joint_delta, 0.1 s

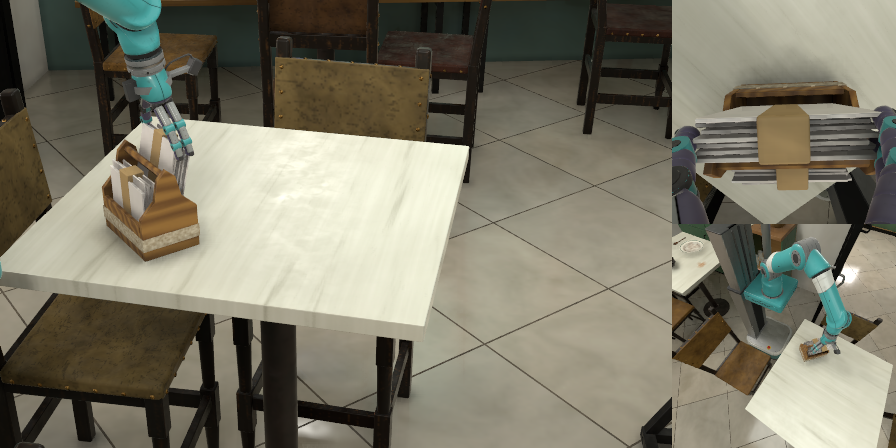R joints 28 44 81 -18 54 98, 496 -245 926, 12 -12 -99, -74 -67 -1, 106, tips 0 -65 121, 10 64 122, -10 65 121. Torso joints 571. Camera -909 -674 1554, 87 9 -48, 11 -99 1

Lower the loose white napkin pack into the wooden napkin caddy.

R500510507506479507494t500518506i500485505m500487505
